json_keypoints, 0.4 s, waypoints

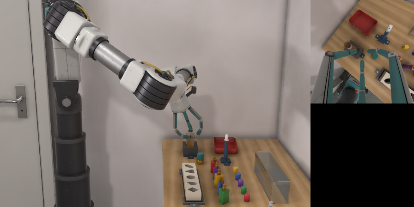R 492 19 120, 38 34 -86, 2 -93 -36, 39, tips 0 -26 199, 22 13 199, -22 13 199. Base. Camera 154 -1586 684, 11 96 -26, 99 -12 0
{"arm": {"points": [445.8, -21.7, 223.5, 490.9, 46.2, 130.6, 492.3, -8.6, 109.8], "thumb": [0.0, -26.2, 199.4], "index": [22.5, 12.6, 199.3], "middle": [-21.9, 12.5, 199.0]}, "base": [0.0, 0.0, 0.000]}

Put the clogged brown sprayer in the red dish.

{"arm": {"points": [407.0, -1.7, 217.2, 487.6, 74.5, 162.8, 465.4, 43.3, 118.1], "thumb": [0.0, -25.3, 199.6], "index": [22.2, 12.6, 199.3], "middle": [-21.7, 12.4, 198.9]}, "base": [0.6, -0.2, 0.001]}
